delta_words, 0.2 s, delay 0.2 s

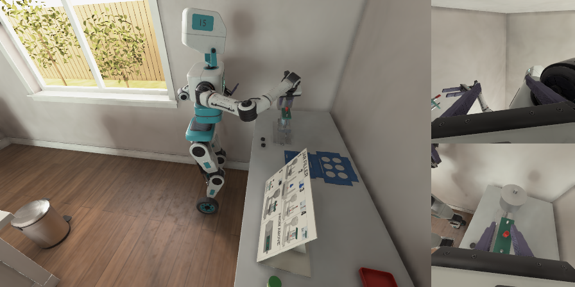R 407 556 1142, 14 77 62, 99 -8 -12, 43. L 79 495 1458, 39 -77 -51, -76 -58 30, 128. Base. Camera 823, -3 60 80, 100 6 0

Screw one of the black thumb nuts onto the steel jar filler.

R left 35 up 5 near 9 tipnear 13 ccw 12 tipright 5 L right 0 B500500500
